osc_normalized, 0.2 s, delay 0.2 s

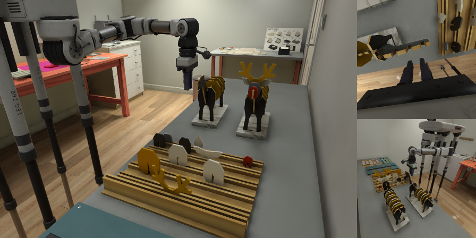R 613 240 211, 0 0 -100, 0 -100 0, 18. Base. Camera 955 -640 493, -37 83 -41, 92 40 -2

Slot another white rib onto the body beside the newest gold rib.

[0.074, -0.273, -0.036, -0.002, -0.003, -0.005, 0.67, 0.000, 0.000, 0.000]
